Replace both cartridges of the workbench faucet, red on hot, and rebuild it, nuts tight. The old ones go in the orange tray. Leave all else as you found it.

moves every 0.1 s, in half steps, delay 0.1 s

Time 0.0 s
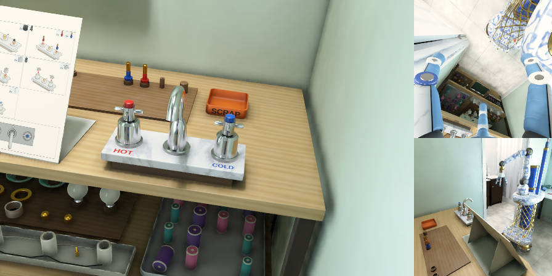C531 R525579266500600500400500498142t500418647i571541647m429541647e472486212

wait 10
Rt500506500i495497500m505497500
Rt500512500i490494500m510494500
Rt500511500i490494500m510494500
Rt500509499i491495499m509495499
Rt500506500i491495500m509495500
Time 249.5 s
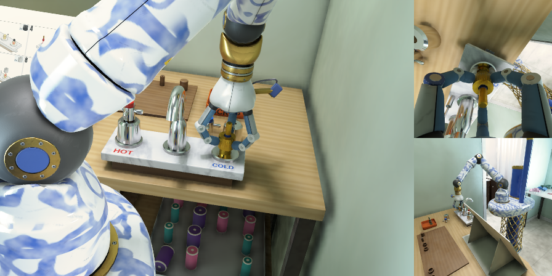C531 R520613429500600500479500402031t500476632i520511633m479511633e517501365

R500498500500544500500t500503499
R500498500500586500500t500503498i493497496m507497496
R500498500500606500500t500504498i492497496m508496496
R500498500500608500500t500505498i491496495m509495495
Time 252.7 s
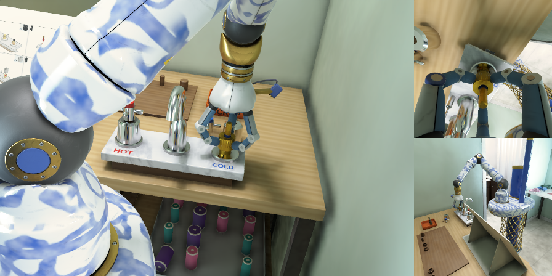C531 R520614429501600500479500402031t500477632i520512633m480511632e517501365

R500500500500508500500t500505497i493495495m507496496
R500498500499546502500
R500498500499586502500
R500498500500604500500i493496496e475484515
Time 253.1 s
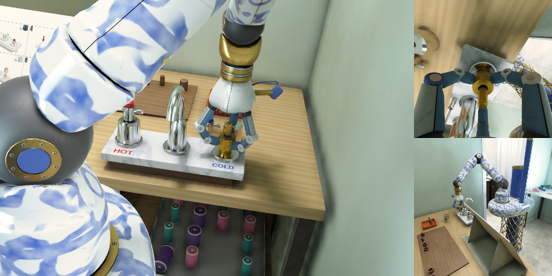C531 R520614429500600500457500410029t500478631i519511632m481511632e514499367

R500498500500608500500t500505498i491496496m507495496
R500498500500608500500i490495495m508495495
R500498500500608500500t500506497i490495494m509494494
R500500500500608500500
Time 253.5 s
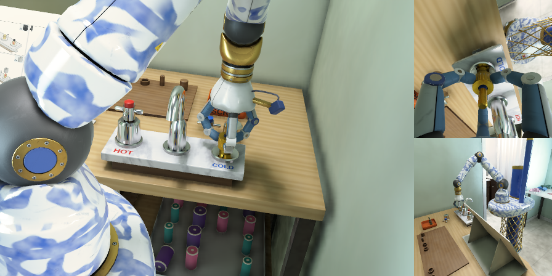C531 R520614429500600500405500468028t500478632i519511632m481511632e508496370

R500498500500608500500m509494495
R500498500500608500500
R500498500500608500500
R500498500500608500500
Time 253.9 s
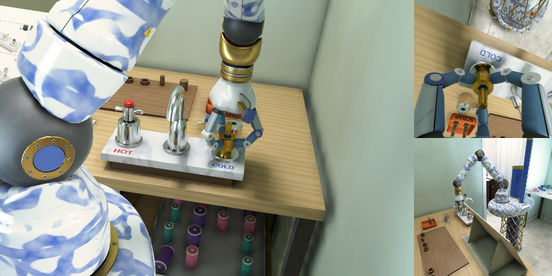C531 R520614429500600500411500546028t500478631i519510632m481511632e501493374

R500498500500608500500t500505498i492496496m506496496
R500500500500608500500t500502499i497499499m502498499
R500500500500592500500t500499500i501500500m499500500
R500498500500518500500i501501500m499501500
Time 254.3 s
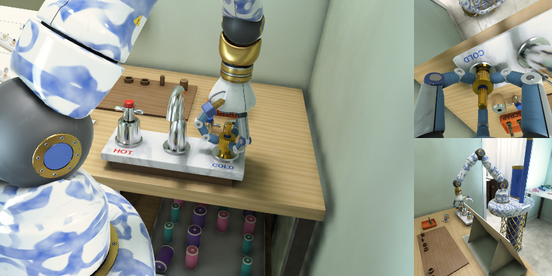C531 R520614429501600500478500597030t500477632i520511632m480511632e496492378

R500500500500438500500t500498500i501501500m499501500
R500500500500400500500t500498500i502501500m498501500
R500500500500392500500t500497499i503501499m498502499
R500500500500390500500t500498500e535510479
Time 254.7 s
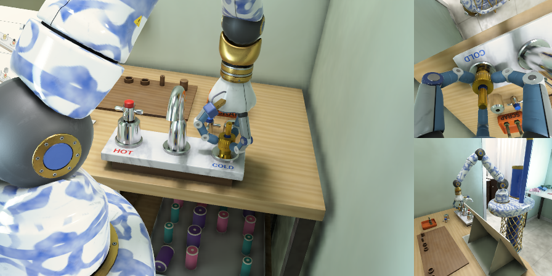C531 R520614429501600500434500575034t500475632i522512633m479512632e500493375

R500500500500392500500i501501500m498501500
R501500498500392500500
R500500500500392500500i500501501
R500498500500392500500t500500501
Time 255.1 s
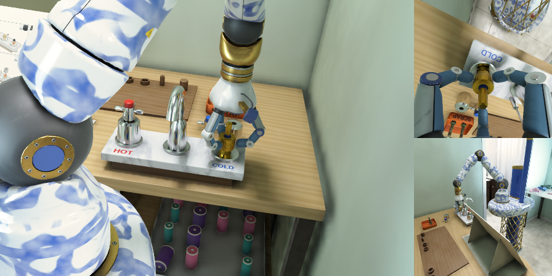C531 R520614429500600500400500503038t500473632i523513632m477513632e507495371

R500500500500392500500
R500500500500392500500
R500500500500394500500t500503500i497499500m502499501
R501500498501394498500t500505500i496497500m504498501
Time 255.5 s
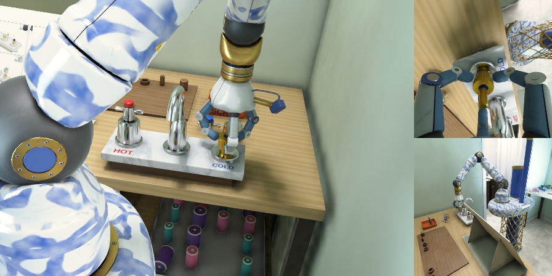C531 R520614429500600500429500430038t500473633i523514633m477513632e513499367

R501500498501400498500t500505500i496497500
R500500500500436500500t500504500i496497500m504498500
R500500500t500498500i499500500m501500500
Rt500501498i496498497m505497497
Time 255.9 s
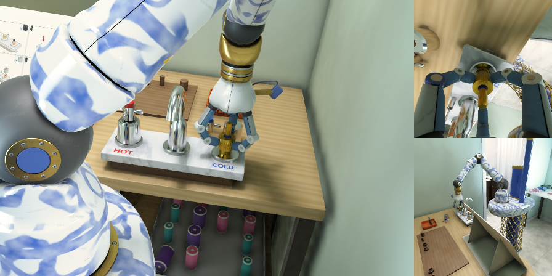C531 R520614429500600500479500402031t500477633i520512633m479512633e517501365

Rt500505496i492495494m509495494
R500500500500508500500t500507496i491494494m510495494
R500498500500544500500t500504498i493496496m507496496
R499498502500584500500e479486513
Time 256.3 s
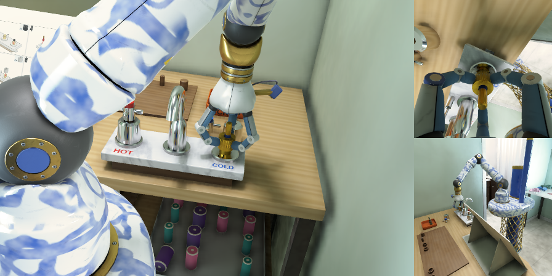C531 R520614429500600500473500404028t500478632i519510632m481511632e516500366

R500498500500604500500t500504498m507496496
R500498500500608500500t500505497i491496495m508495495
R500498500500610500500t500506497i490495494m509494494
R500498500500608500500m510494494
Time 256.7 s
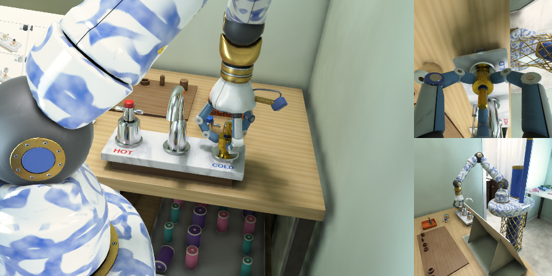C531 R520614429500600500409500458028t500478632i519510632m481511632e510497369

R500498500500608500500
R499498502500608500500
R500498500500608500500m509493494
R500498500500608500500
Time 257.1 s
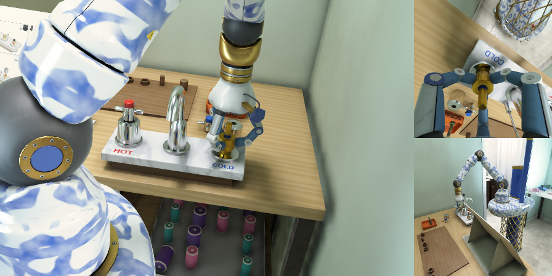C531 R520614429500600500407500537028t500478632i519510632m482511632e503494374

R500498500500608500500
R500498500500608500500t500505498i492497496m507495496
R500498500502608501500t500502499i497499499m502498499
R500498500502592501500t500499500i501500500m500501500
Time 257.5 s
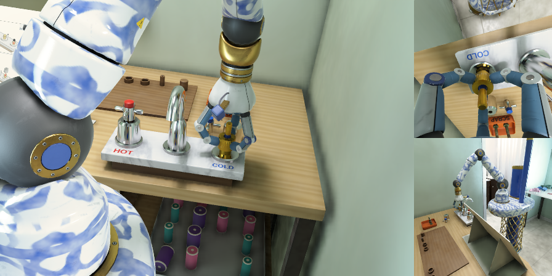C531 R520614429501600500453500588028t500477632i520510632m481511632e497492378

R500500500500518500500t500499500i501501500m499500500
R500500500498438499500t500498500i501502500m498500500
R500500500498400499500t500498500i501502500m498500500
R500500500500392500500t500497499i502502499m497501499e536508477
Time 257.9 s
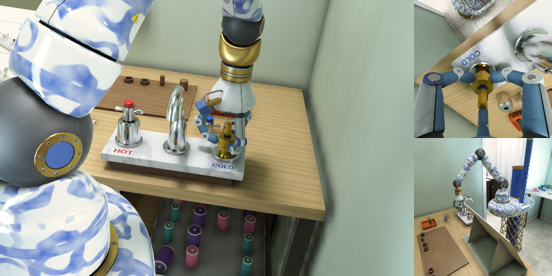C531 R520614429501600500441501581033t500475632i522511632m479512633e498492377

R500500500500392500500i502501499
R501500498500392500500t500499500i502501500m498501500
R500500500500392500500i501501501
R500500500500392500500t500500501
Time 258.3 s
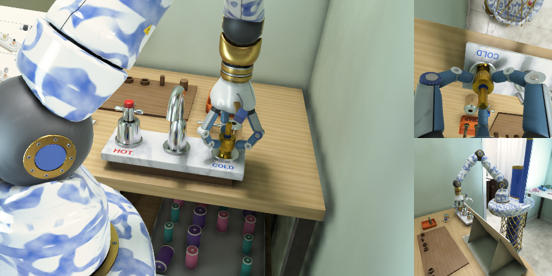C531 R520614429500600500401500513038t500473632i524512632m477513632e506495372

R500498500500392500500
R501500498500392500500i500501500
R500500500500392500500
R500500500500392500500t500503500i497499500m502499500
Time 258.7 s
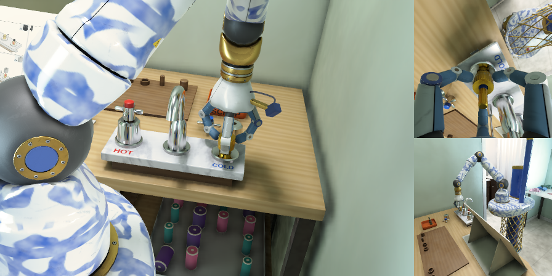C531 R520614429500600500416500446038t500473632i524513633m477513632e512498368

R500500500500392500500t500505500i496498500m504498500
R501500498500400500500i496498500
R501500498500438500500t500504500i496498500m504498500
R500500500500478500500t500499500i499499500m501500500
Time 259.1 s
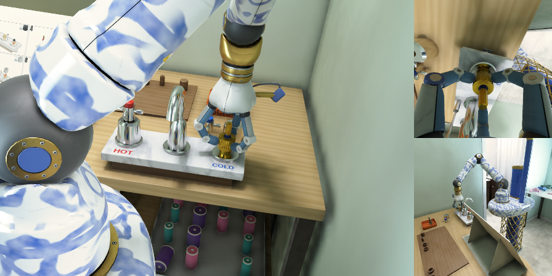C531 R520614429500600500478500403031t500477633i520512633m479512633e518501365

Rt500501498i496497497m505497497
R500500500t500505497i492495495m509495495
R500500500500508500500t500505497i493496495m507496495
R500498500500546500500t500504498i494496496m507497496
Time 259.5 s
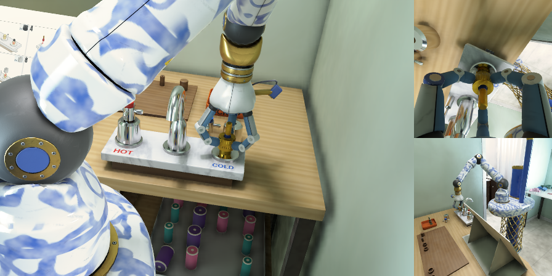C531 R520614429500600500477500403029t500478632i519511632m481511632e517501365

R500498500500586500500
R500498500500606500500i493498497
R500498500500612500500m505494497
R499498502500612500500t500504498i491500496m504491496e472484517
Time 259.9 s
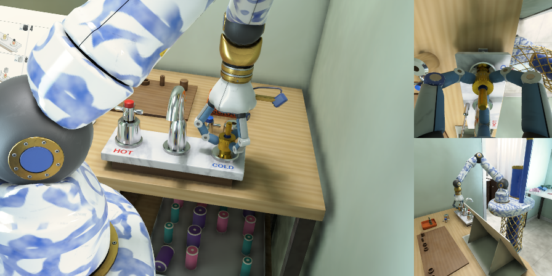C531 R520614429500600500425500433029t500477632i520509632m483514632e511497369

R499500502500610500500i493500497m503492497
R500500500500610500500i490501496m504491496
R499498502500606500500t500505497i489500495m505490495
R502500501500582500500t500506497i489498495m507491495
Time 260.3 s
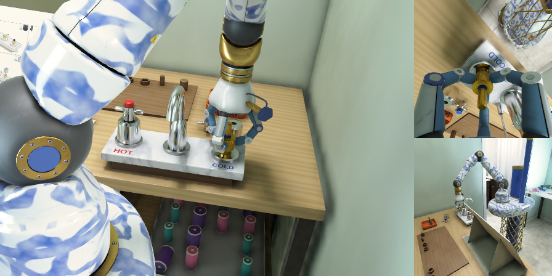C531 R519614429500600500400500509028t500477632i519510632m482512632e505494372

R502500501500554500500t500506497i490499495m506492495
R500500500500492500500i488500495m506490495
R500500500500474500500m506488494
Rm506489494
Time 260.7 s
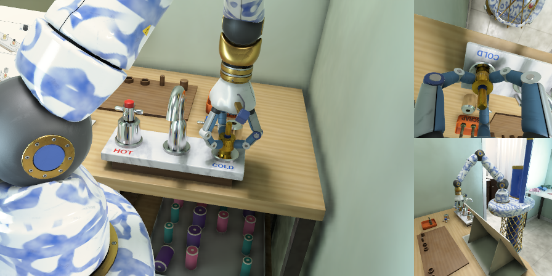C531 R519614429500600500404500529029t500477632i519509631m481513632e504494373

Rm507489494
hold
Rt500508496i488499494m509488493
Rt500515491i480494487m517483485
Rt500520486i474490479m523480477
hold
R501500502500502500500
R501500502500516500500
